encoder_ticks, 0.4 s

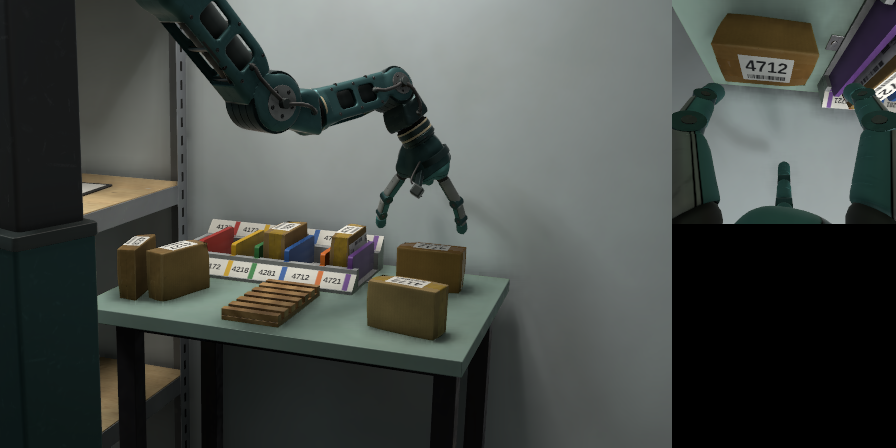R joints 12 36 64 -23 -74 -85, 668 -116 140, 47 22 -85, 3 96 27, 147, tips 0 -82 152, 71 41 152, -71 41 153. Torso joints 788. Base. Camera -704 -906 455, 79 57 -22, 59 -81 2
2181,2455,2775,1790,1211,1076,147,0,-82,152,71,41,152,-71,41,153,788,0,0,2048

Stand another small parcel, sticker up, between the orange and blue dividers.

2190,2482,2701,1755,1235,1161,148,0,-83,152,72,41,152,-71,40,153,788,0,0,2048
